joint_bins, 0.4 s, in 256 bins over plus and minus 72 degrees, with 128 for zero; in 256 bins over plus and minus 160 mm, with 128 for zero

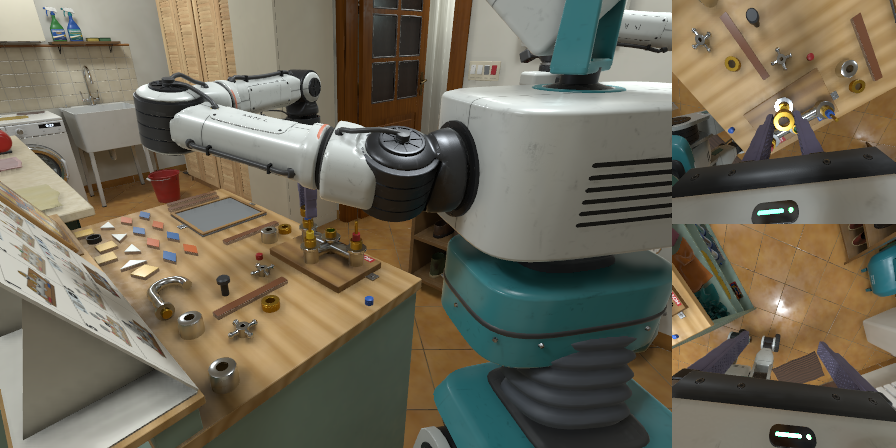R joints 128 50 -102 111 -61 97 -120, 384 -216 260, 0 0 -100, 0 -100 0, 128. L joints 114 64 -105 111 101 -92 145, 417 311 154, 0 0 -100, 99 17 0, 36. Torso joints 367. Base. Camera -369 389 481, 89 -16 -42, -18 -98 -2

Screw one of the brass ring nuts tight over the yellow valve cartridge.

128 128 128 128 128 128 128 255 120 129 125 130 121 136 129 49 128 128 128 128
